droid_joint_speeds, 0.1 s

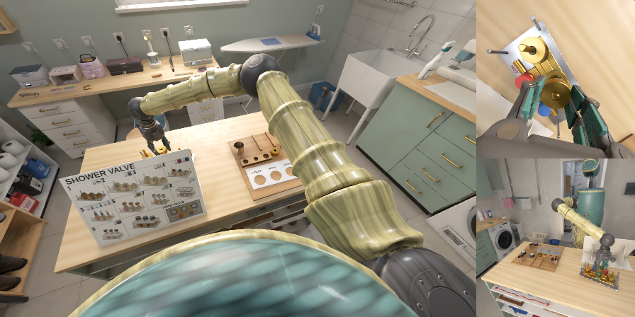R joints 98 3 64 75 -75 -69 -143, 799 176 971, 0 -1 -100, 50 -86 1, 47. Torso joints 771. Base. Head -16 50. Camera 124 -21 1615, 61 -17 -77, -27 -96 0

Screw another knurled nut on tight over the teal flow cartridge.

[-0.14, 0.01, 0.04, -0.04, -0.13, 0.01, 0.01, 0.66, -0.011, 0.000, 0.000, 0.00, 0.00, 0.00]
